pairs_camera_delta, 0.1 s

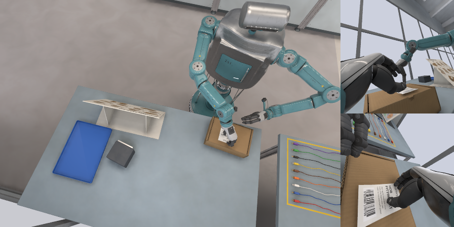R 339 147 1147, -2 40 92, 43 83 -35, 37, tips 17 20 125, 21 72 125, 4 72 124. L 439 35 1148, -93 22 30, 25 -22 94, 30, tips 16 -25 124, 22 -69 125, 4 -69 125. Base. Camera 2056, 3 -39 -92

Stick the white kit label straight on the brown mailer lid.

R: position x=-4 y=+4 z=+9 rotation rx=+0.4 ry=-0.4 rz=+0.3 grip=+1 thumb thumb_x=-2 thumb_y=+0 thumb_z=+0 index index_x=+0 index_y=+2 index_z=+0 middle middle_x=+0 middle_y=+1 middle_z=+0 | L: position x=+4 y=+0 z=-3 rotation rx=+0.1 ry=-0.1 rz=+0.2 grip=+1 thumb thumb_x=+0 thumb_y=+0 thumb_z=+0 index index_x=+0 index_y=+0 index_z=+0 middle middle_x=+0 middle_y=+0 middle_z=+0 | base forward=+0 left=+0 turn_left=+0.0
